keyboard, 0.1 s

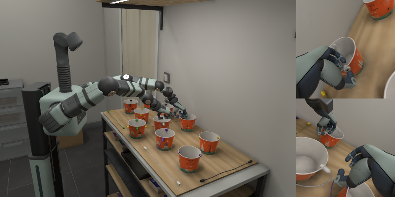R 114 539 1214, 10 96 26, 98 -13 12, 14, tips 14 21 90, 14 58 91, 6 36 62, -8 34 55. L 229 593 1346, -3 98 -20, -99 1 17, 16, tips 14 -20 90, 14 -59 91, 6 -37 62, -9 -34 55. Base. Camera 677, 1 32 95, 100 -2 0

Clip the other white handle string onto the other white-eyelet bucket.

R> x1
